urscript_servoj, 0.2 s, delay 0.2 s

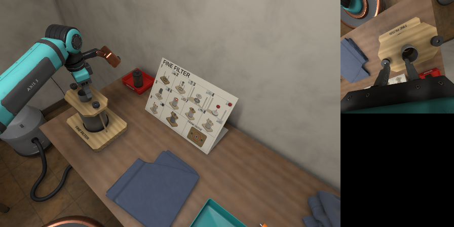R joints -16 -2 88 0 94 38, 608 150 1097, 0 -1 -100, 38 92 -1, 40. Base. Camera 281 -432 1654, 56 33 -76, 52 -85 1
servoj([-0.2719, -0.0397, 1.5342, -0.0078, 1.6451, 0.6624])
rq_move(161)
set_base([0.000, 0.000, 0.0000])

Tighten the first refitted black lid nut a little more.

servoj([-0.4068, 0.0386, 1.4376, -0.0033, 1.6656, -0.1549])
set_base([0.000, 0.000, -0.0002])
